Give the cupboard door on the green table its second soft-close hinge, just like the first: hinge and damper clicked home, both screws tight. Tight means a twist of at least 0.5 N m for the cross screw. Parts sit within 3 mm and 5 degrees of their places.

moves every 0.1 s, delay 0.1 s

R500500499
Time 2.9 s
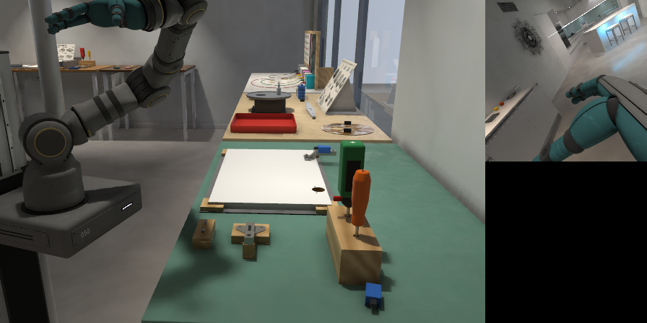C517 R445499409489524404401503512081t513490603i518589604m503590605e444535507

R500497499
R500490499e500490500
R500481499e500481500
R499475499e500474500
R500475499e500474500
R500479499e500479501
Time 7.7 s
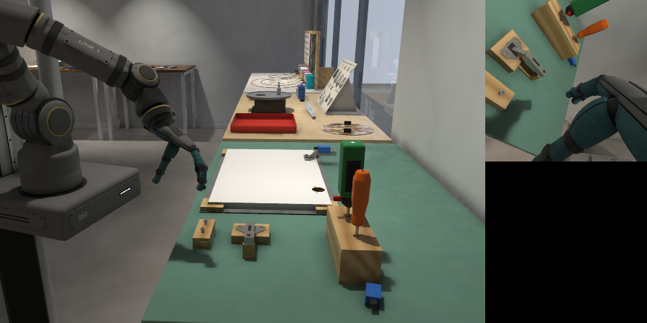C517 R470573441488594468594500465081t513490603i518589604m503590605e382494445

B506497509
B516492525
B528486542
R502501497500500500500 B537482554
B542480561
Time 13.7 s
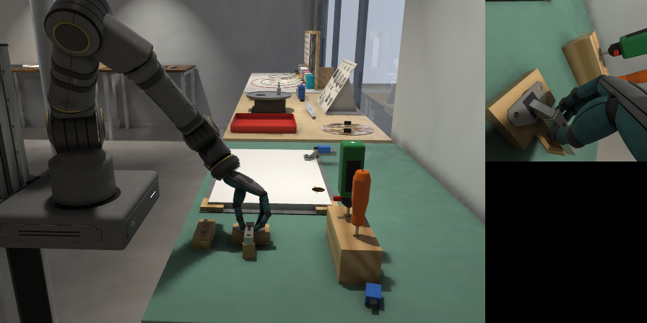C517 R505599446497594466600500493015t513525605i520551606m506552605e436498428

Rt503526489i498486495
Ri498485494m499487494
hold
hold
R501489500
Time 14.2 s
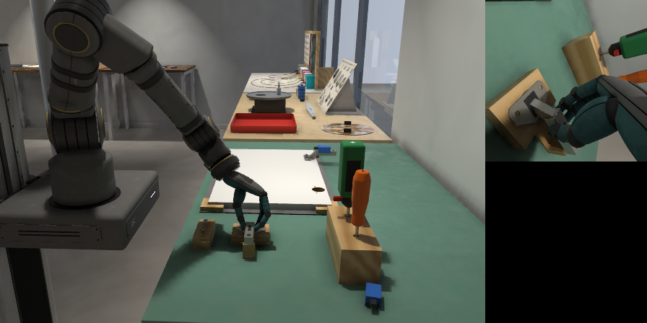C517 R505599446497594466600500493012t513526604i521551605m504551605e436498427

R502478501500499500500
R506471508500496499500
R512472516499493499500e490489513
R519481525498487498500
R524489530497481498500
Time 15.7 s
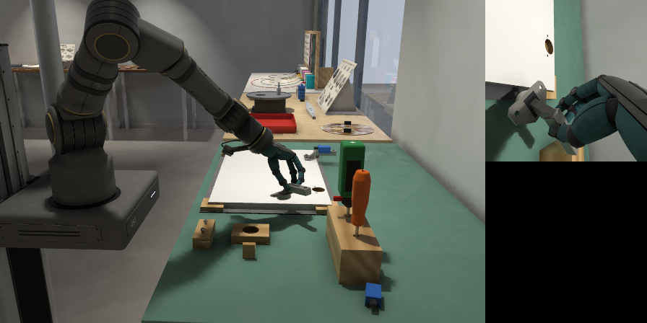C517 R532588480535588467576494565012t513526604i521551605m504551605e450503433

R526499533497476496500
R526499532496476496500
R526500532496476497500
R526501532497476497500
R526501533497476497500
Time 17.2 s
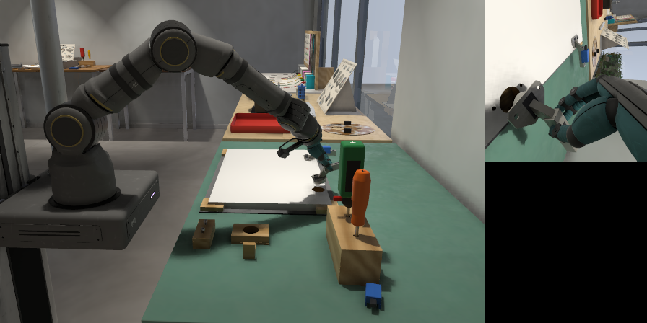C517 R559588512560580496507500600012t513526604i521550605m507552605e467509466

hold
hold
R499499499
Rt504526488
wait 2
R499506499502502497500
R499511498503503495500
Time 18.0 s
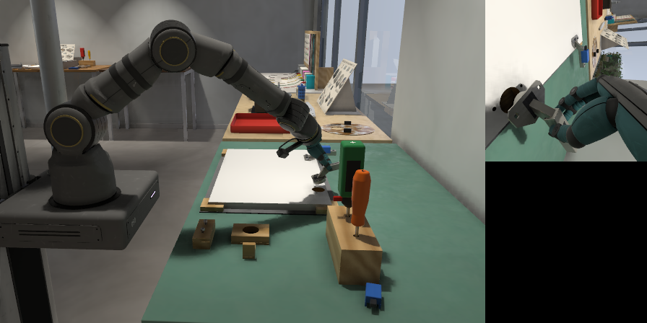C517 R558588512560580496507500600012t513526604i521551605m507552605e467509465

R499513497503503496500
R499511498
R499508499
R498506500
R498504499500500501500
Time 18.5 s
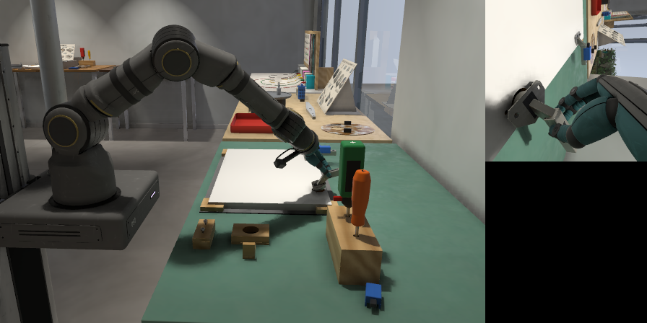C517 R558593512564577497509496599012t513526604i521551605m507552605e469513458

R499503499500500502500
R502502499501500506500
R504503499501500509500
R505502499501500512500t504526489
R505503499500500513500
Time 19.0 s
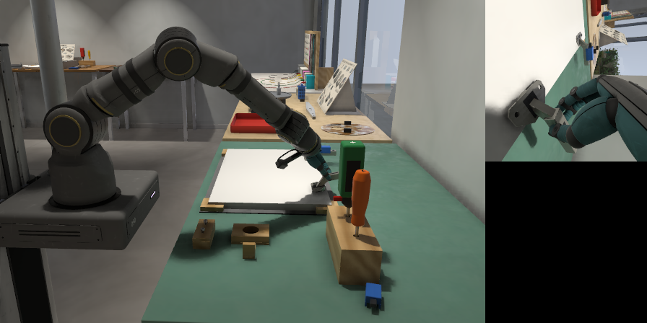C517 R558595512558582498510496599012t513526604i521551605m507552605e470513463

R505503499500500513500
R505503499500501512500
R504503499500501510500
R502502499500500507500
R501501499500500504500
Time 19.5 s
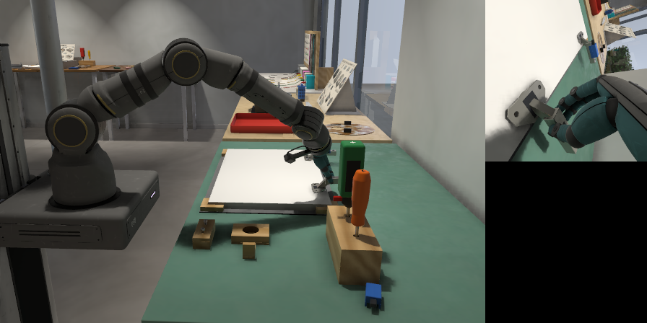C517 R560597512542591497511498599012t514526604i521551605m507551605e472517471

R500500499
hold
hold
R501501499501499501500
R502503499501498502500
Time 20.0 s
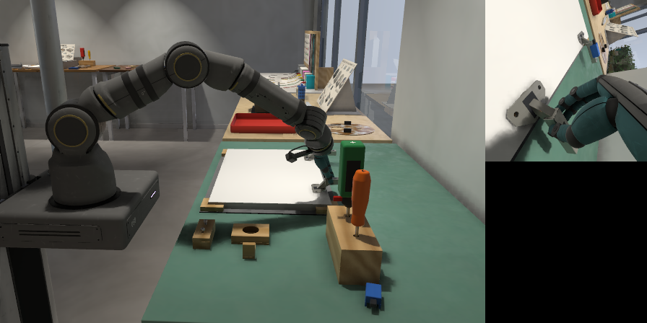C517 R560597512540592498511498599012t514526604i521551605m507551605e473519472

R501504499501498501500
R500504499500498498500
R499504499500499496500
R499504499500500496500
hold
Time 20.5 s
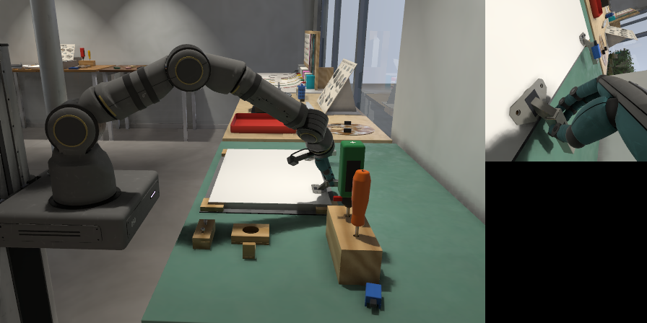C517 R561599512542591499508497600012t514526604i521551605m507551605e473521472

Rt505526489m498487494
R500501499500500502500
R501500499500499505500
R501499499500499507500
R501498499500500507500
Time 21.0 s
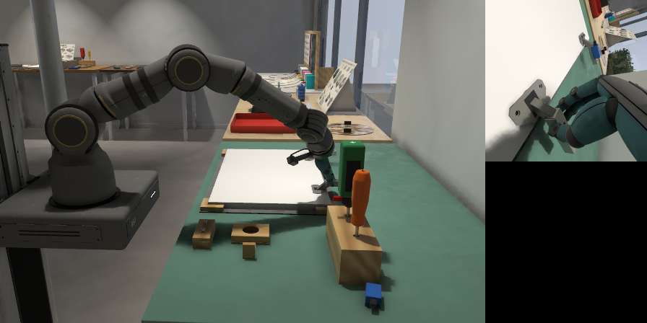C517 R561599512539592499508497600012t514526604i521551605m506551605e474521472

R500497499
R500497499
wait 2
R500499499t503520492i497489496m499490495
R500500499t501507498i499496499m499497499
Rt500499500i500501500m500501500
Rt500499500m500501500
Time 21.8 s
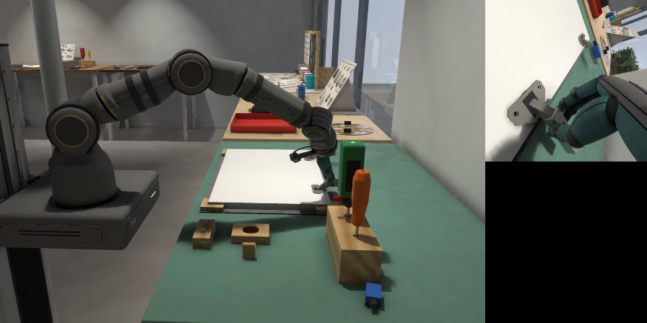C517 R561598512535594499509498600014t514525604i520551606m506552605e474523473

Rt500499500i500502500m500502500
Rt500498500i500502500m500502500
Rt500495500i500506500m500506500
R499497499t499490500i500510500m500510500
R499487499t499489500i500512500m499511500
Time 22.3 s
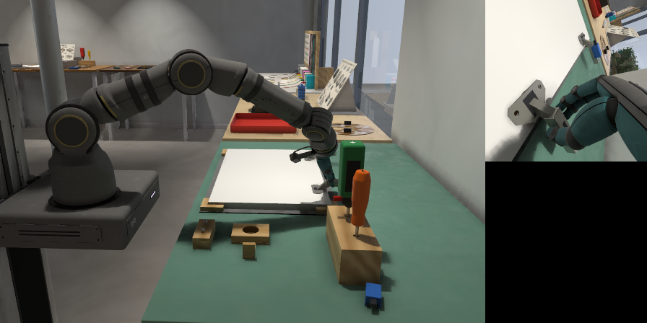C517 R561598512535594499509498600026t514520604i521558606m506559606e474523473

R498477497t499492500i499508500
R494472485502504501500
R488473471504508503500
R482481456506514504500e482467475
R478491448507518505500
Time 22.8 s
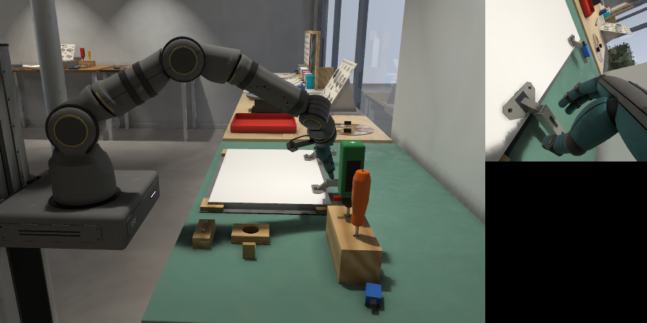C517 R558590506534594500515495599042t513512604i520566606m505566606e471516471

R476498444508521506500
R476500442508522507500
R476501441508522507500
R476501441509522507500
R476501441509522507500
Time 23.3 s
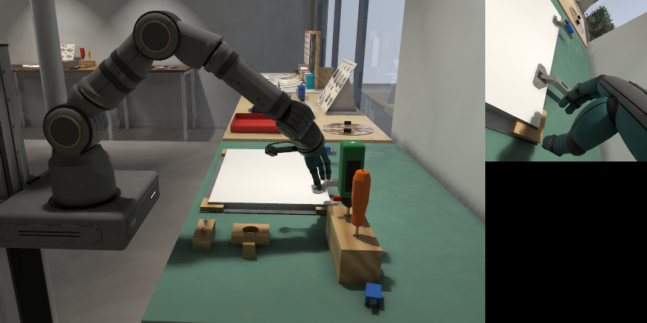C517 R548589482526597502545486588042t513512604i520566606m505566606e462504460

R476501442509522507500
R476501442508522506500
R476501442508522506500
R476501441508522506500
R476501441509522507500
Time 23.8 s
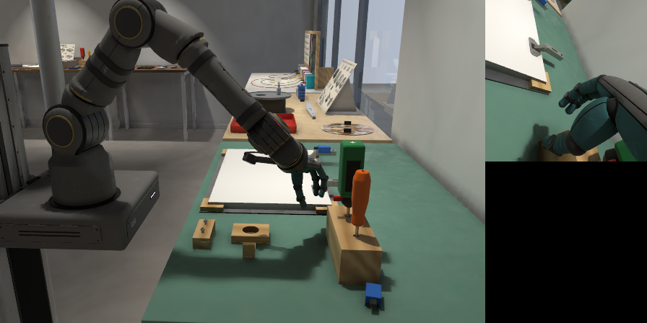C517 R537589455518598508575481564042t513512604i520566606m505566606e454498451

R476501441509522507500
R476502442509522507500e489497483
R477502441508522506500
R480502441508522506500
R488501440508522506500
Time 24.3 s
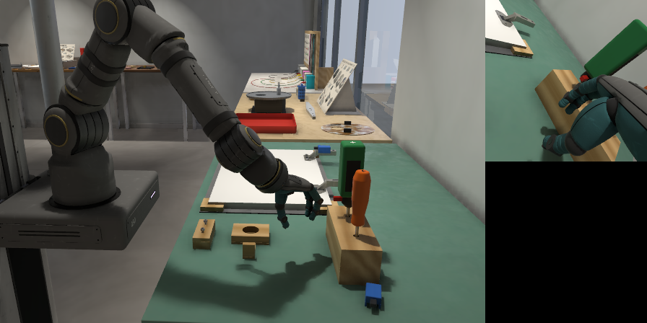C517 R527590430512598516593483534042t513512604i520566606m505566606e449497444

R499501440508522507500
R514501442508522507500
R528502448508522506500
R542501457508522506500
R550501465508522506500
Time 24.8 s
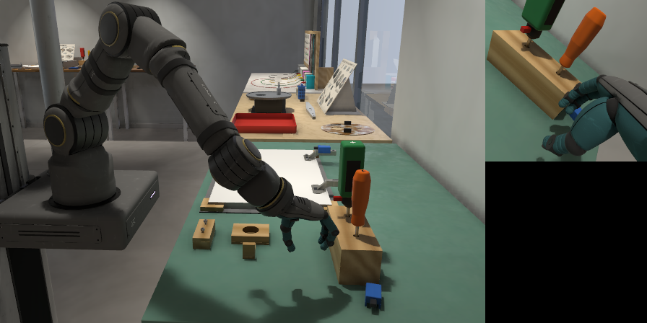C517 R531590409509597524599490504042t513512604i520566606m505566606e454502439

R554500473508522505500
R553500480507521504500
R546500487505517503500
R536500492504513503500
R522500497
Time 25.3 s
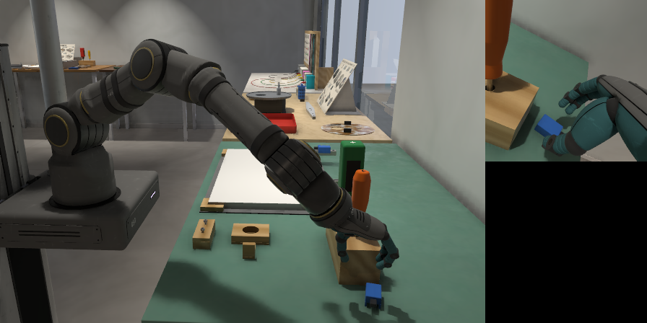C517 R552591398509594532597499474042t513512604i520566606m505566606e466518436

R511500499501504500500
hold
hold
hold
hold
hold
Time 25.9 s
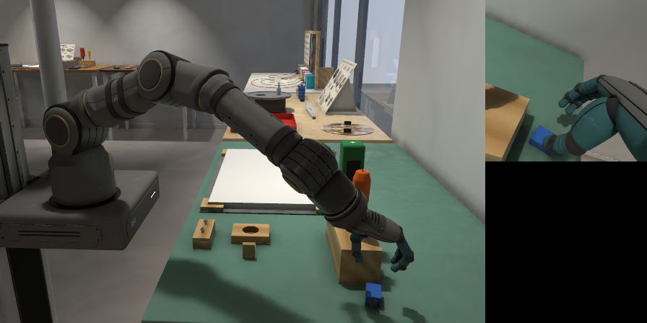C517 R556591398511594533595500469042t513512604i520566606m505566606e469523436

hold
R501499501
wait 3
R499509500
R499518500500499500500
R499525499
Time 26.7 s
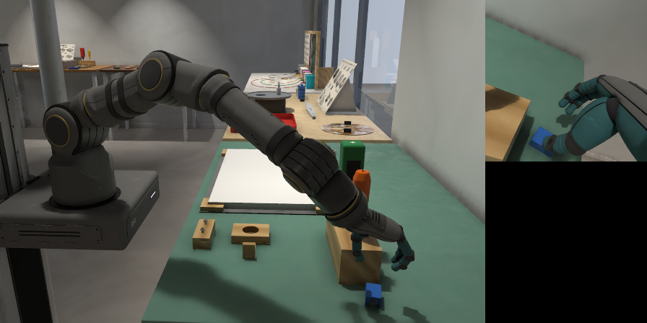C517 R556591398511594533595500470042t513512604i520566606m505566606e469523437

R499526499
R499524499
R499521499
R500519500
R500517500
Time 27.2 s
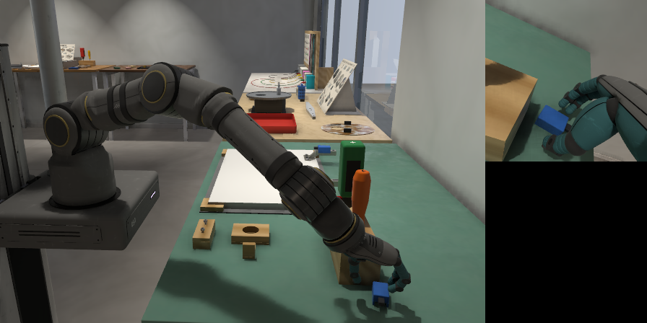C517 R556601398510594533595500470042t513512604i520566606m505566606e470528435

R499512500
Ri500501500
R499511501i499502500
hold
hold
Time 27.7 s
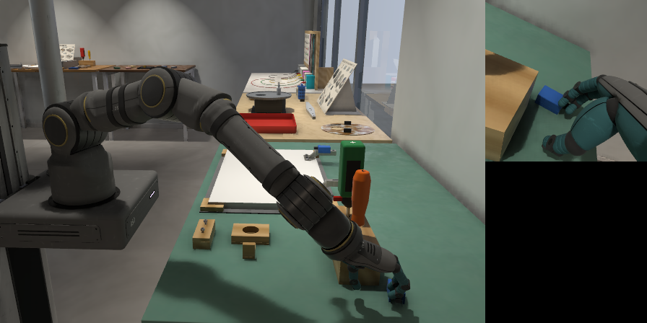C517 R556603398513594532595498470042t513512604i521566605m505566606e470529434

R500503501i498502501
R501494501
R504483502i497502501
R509474503500499502500
R518473505500497501500i500499500
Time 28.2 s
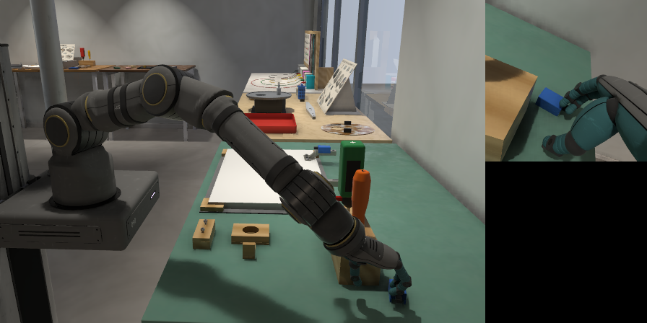C517 R557599398511594533596499471043t513512604i519568606m505566606e470528435

R525480506501496501500
R526489507501495501500
R521494507501496501500i501499500
R512498505500497500500
hold
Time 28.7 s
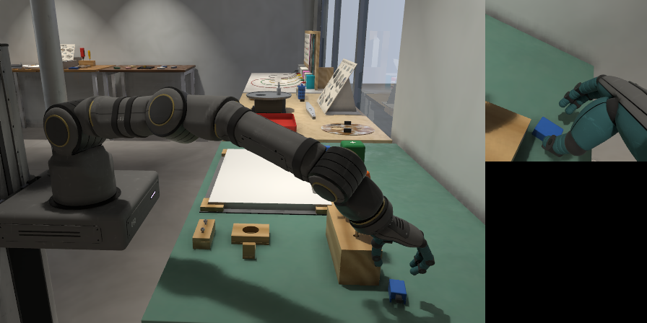C517 R566594401507594534597501476042t513512604i520567606m505566606e472541433

hold
hold
hold
R500507500500502500500
R500515499500504500500
R501520500500505500500
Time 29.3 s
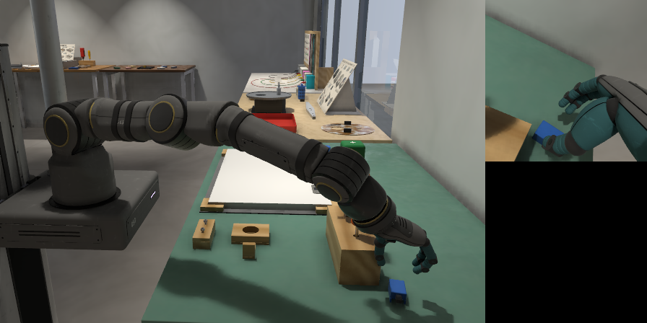C517 R566594401508594534597501476042t513512604i520567606m505566606e472541432

R501521499500505499500
R500519499
R500518500500502500500
R500516500
R500514500
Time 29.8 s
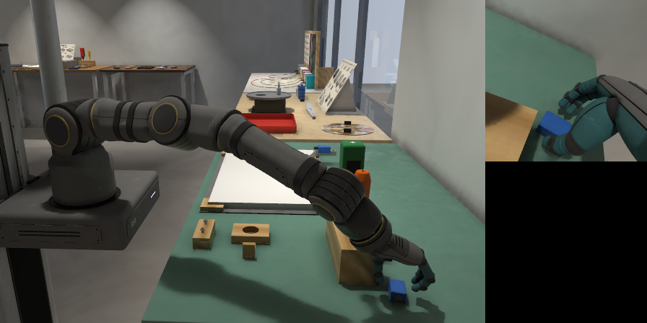C517 R566603401510594534596500471042t513512604i520566606m505566606e473543434

R500510500
hold
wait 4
R499501499m500501500
hold
hold
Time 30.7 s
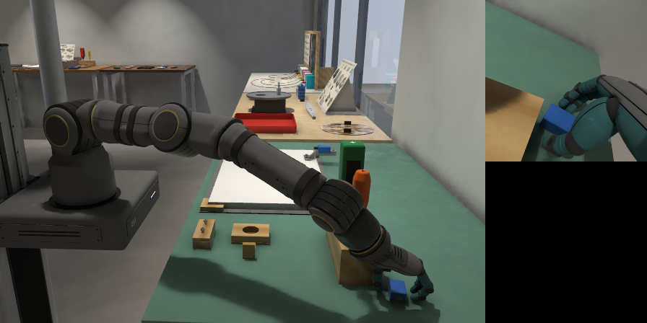C517 R566607401510594533596500470042t513512604i520566606m506567605e473545433

hold
Rt500505500i500495500m500495500
hold
Rt500505500i500494500
Rt500504500i500494500m499495500
Rt500504500i500494500m499495500
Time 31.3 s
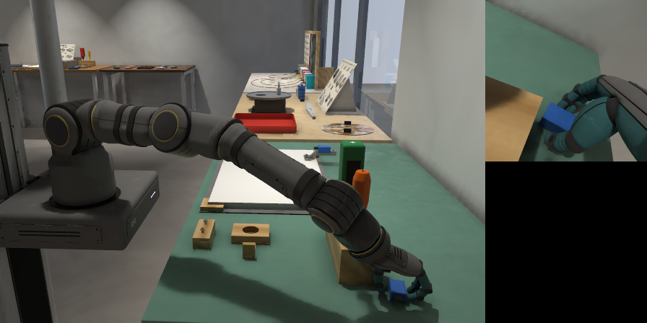C517 R566607401510594533595500470032t513517605i520560606m506562605e473545433

Rt500504500i500494500m500495500
Rt500504500i500494500m500495500
Rt500504500i500494500m500496500
Rt499500500i500499500m500496501
Rm500496500
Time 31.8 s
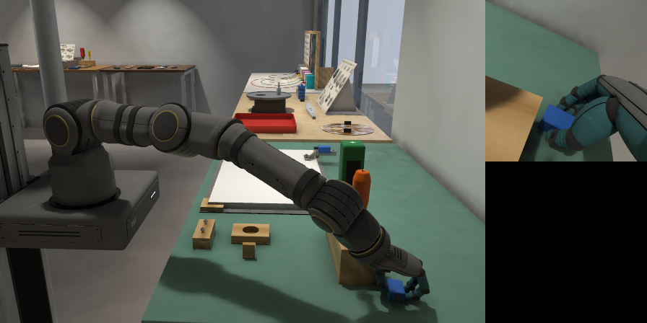C517 R566607401510594533595500470023t512519605i520554606m506556605e473545433

Rt500503499i499496499m499500500
Rt501513497i499491498m499497498
Rt502522494i498488496m499493497
Rt503527491i498486495m500490496
Rm500490496
Rt503522493i498487496m500491497
Rt503518495i498489497m499493498
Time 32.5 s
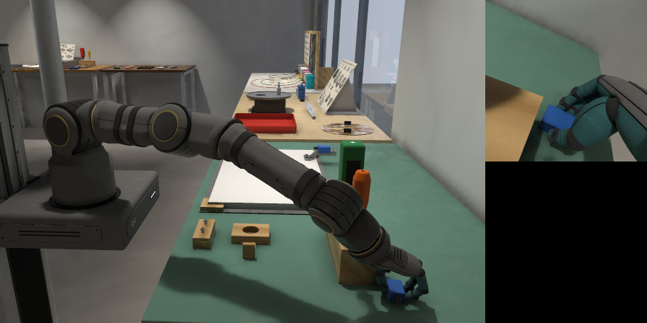C517 R566607401510594533595501470019t512521604i521552606m506555605e473545433

hold
Rt503521494i498488496m499492497
Rt503523492i497486495m500491496
R500499500t503525491i497485494m500490496
R500490499t503522493i498487495m500492497
R500477498t502518495i498489496m499494498
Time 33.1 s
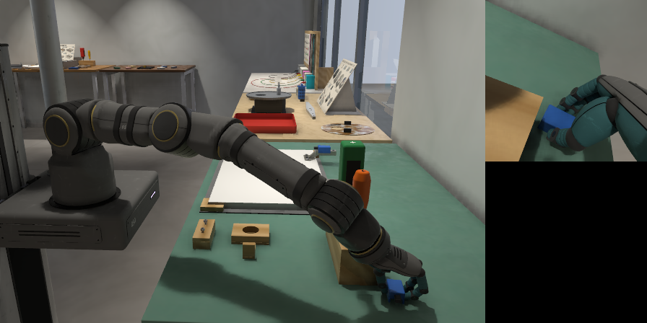C517 R566607401510594533595501470019t512521604i520552606m506554605e473545433

R498461496i498489496
R494452496e495466502
R483457497500504500500
R471469500500507500500
R460479504500510500500t503520494i498488496m500493497
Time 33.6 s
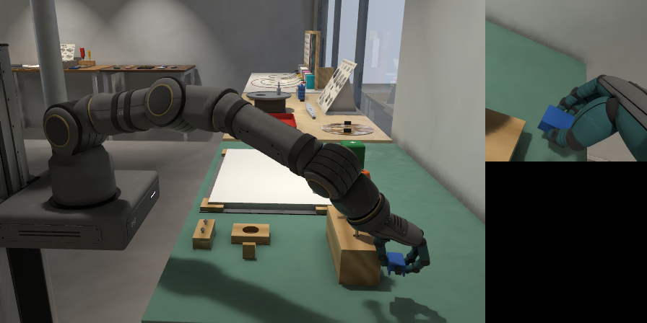C517 R563591399511594533595500468020t512521605i520553606m505555605e472534435

R449487506500515500500t503522493i498487496m500492497
R439493510500519500500t503524492i498486495m500491496
R436497520500523501500t504525491i498485494m500490496
R438499533500524501500
R449500545500524501500
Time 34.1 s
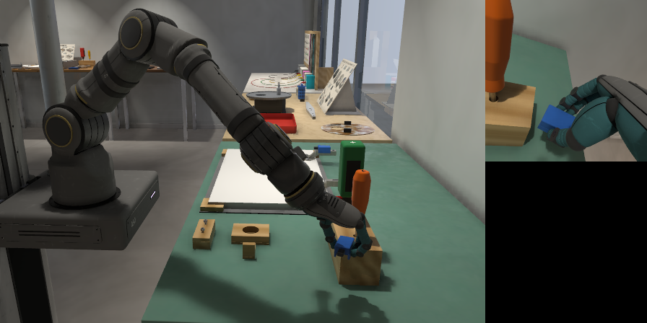C517 R541587403520593529583499445019t512521604i520552606m505554605e460505445

R459501552500523501500
R470502553500520502500e471477533
R478504548500518502500e484487542
R484504544500516502500e493495551
R488503544500515502500
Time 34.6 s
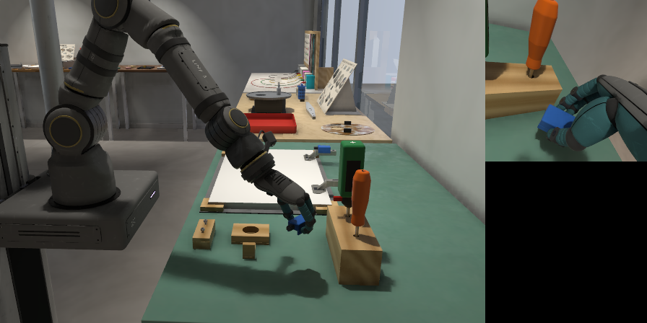C517 R527586424528594521563499422019t513522604i520553606m506554605e445491459

R491501548500517501500
R492499554500519500500
R492498561499521499500
R492498566499523499500
R492499569499524500500
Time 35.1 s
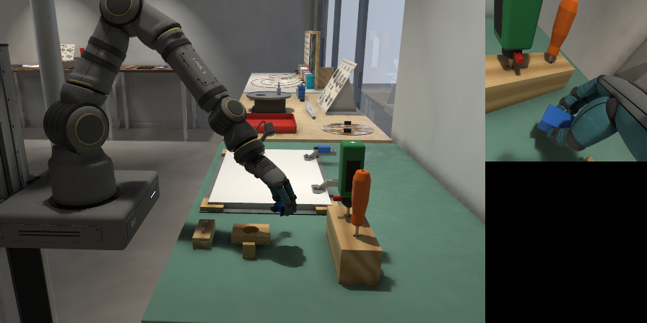C517 R522587449532594512537499407019t513522604i520553606m506554605e439493487

R493499571500525500500
R492500572500525500500e492513528
R492500572500525500500
R492500569500523500500
R493501564500521500500
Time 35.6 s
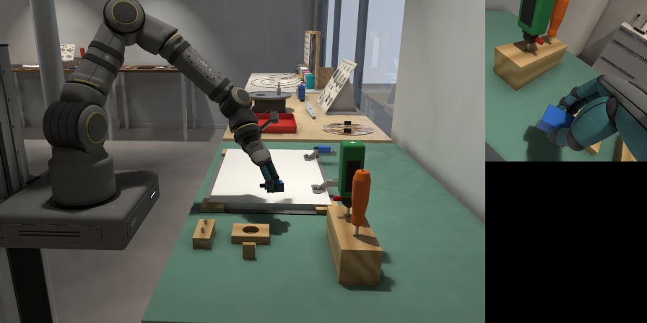C517 R519587475535594501505499400019t513521604i520553606m506554605e435497498

R494501553500517500500
R495501540500513500500
R497500524500508501500
Rt502520494i498487496m499493497
Rt502518495i498488496m499494498
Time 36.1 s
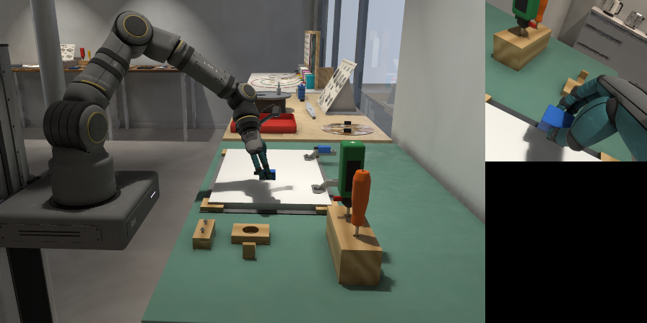C517 R516587494534594493483498401019t513521605i521553606m505554605e436505507

hold
R501500499
hold
B502502500
B508511500
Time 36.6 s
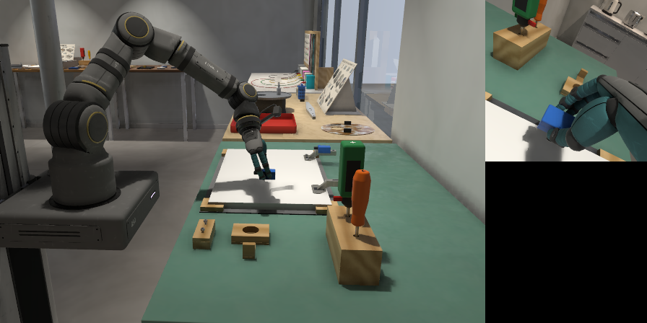C517 R516587495534594493483498401020t513521605i521553606m505555605e437505507

B516524499
R502501502500500500500 B522534498
B524536499
B520530499
B512518499
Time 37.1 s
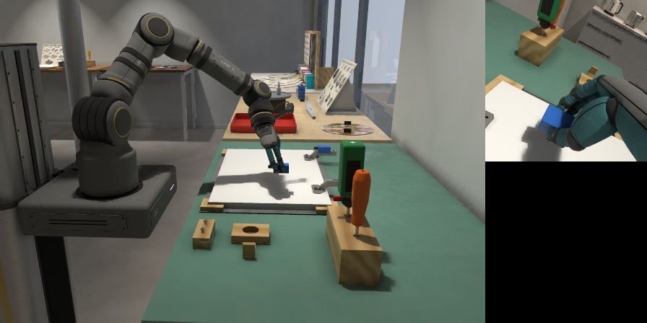C517 R527587509534594493483498401020t513521605i521553606m505555605e446505519

hold
hold
hold
hold
hold
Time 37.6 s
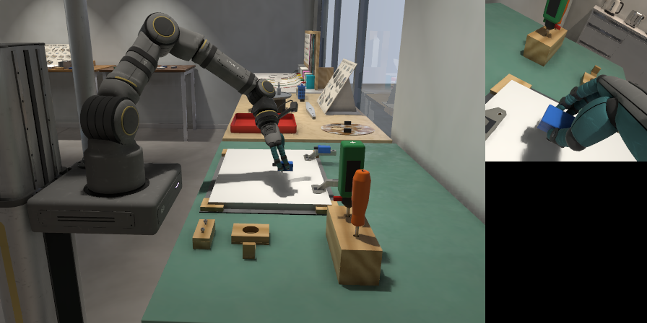C517 R529587510534594493483499402020t513521605i521553606m505555605e450505523

hold
hold
R509500500499500500500
R519500501497500500500
R532501502494500501500
R542501503492500501500
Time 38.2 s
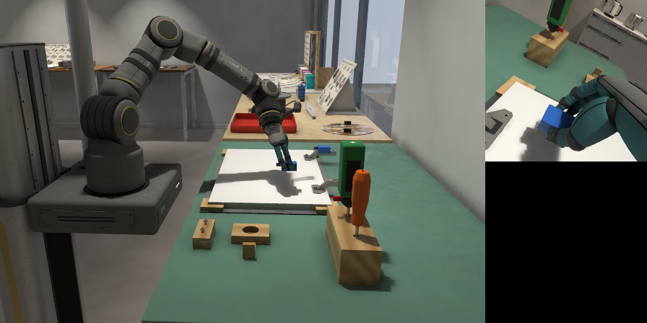C517 R534587511534593490483495402020t513521605i521553606m505555605e453509525

R551502503491499501500
R556502503490499500500t503521493i497487495m500493497
R555503503491499500500t503523493i497485495m500491497
R549503503492499500500t503525491i497484494m500490496
R539502502493499500500m500491496
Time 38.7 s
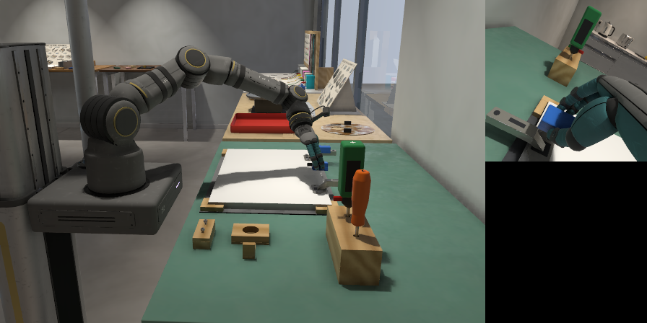C517 R554588513533592478483483403020t513521605i520552606m505554605e468525526

R528501501495499500500
R516501500
hold
Rt503518495i498488496m500494498
R501499500
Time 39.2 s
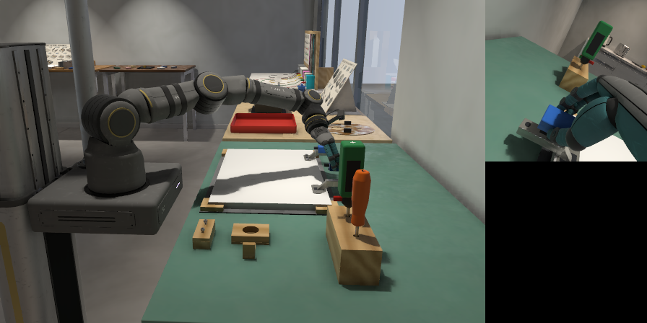C517 R564588513532591473484477404019t513521605i520552606m506554605e479541520

hold
hold
hold
R500505499498499500500
R500511499496499500500
R501514499496499500500
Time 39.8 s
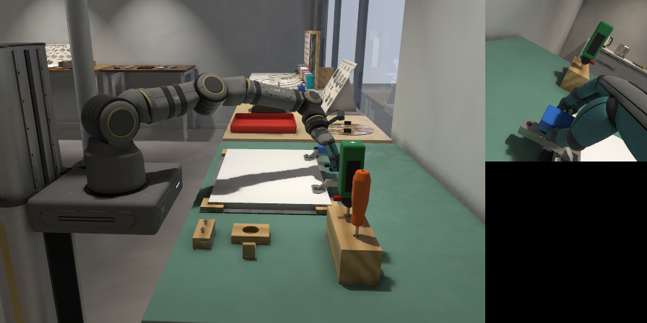C517 R564590513533590471485475404020t513521605i520552606m506554605e480543520

R501513499497499500500
R500510498
R500508498499500500500
R499506497
R500503495
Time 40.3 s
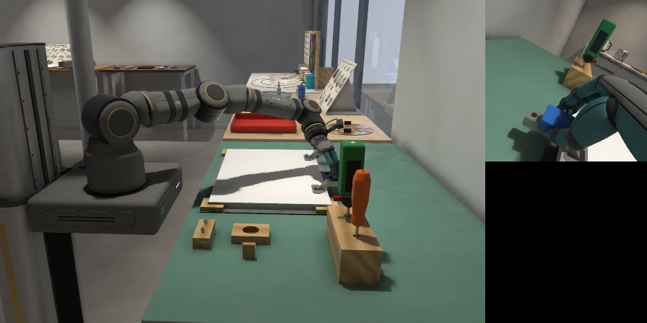C517 R564595513533589469485472405020t513521605i520552606m506554605e480547519

R500501494501500500500
R500499493503500500500
R499500493508500499500
R499500493513500499500t502521494m499495498
R499500493516500499500t503524492i498488495m499494497
